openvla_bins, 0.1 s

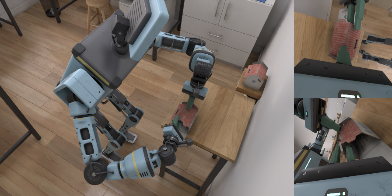R 153 108 1091, 32 -66 68, 50 73 47, 18. L 212 43 1108, -19 83 53, -87 -38 29, 0. Base. Camera 1006, 0 -61 -79

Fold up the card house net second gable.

124 137 122 124 131 126 30 128 128 128 128 128 128 1 128 128 128
